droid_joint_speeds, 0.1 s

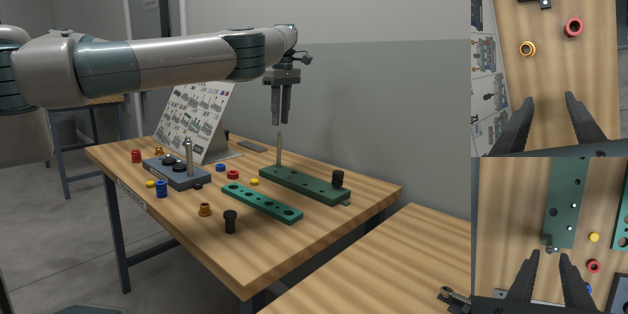R joints 95 22 -85 58 -90 98 -58, 771 -204 186, 0 0 -100, -100 -6 0, 33. L joints 117 62 -117 127 98 -80 -25, 472 329 134, 0 0 -100, -100 -6 0, 52. Torso joints 663. Base. Camera 81 -902 399, 55 76 -33, 81 -59 0

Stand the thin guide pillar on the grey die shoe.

[-0.03, 0.00, -0.01, 0.00, -0.02, -0.03, 0.00, 0.75, 0.00, 0.00, 0.00, 0.00, 0.00, 0.00, 0.00, 0.60, 0.000, 0.000, 0.000, 0.00]
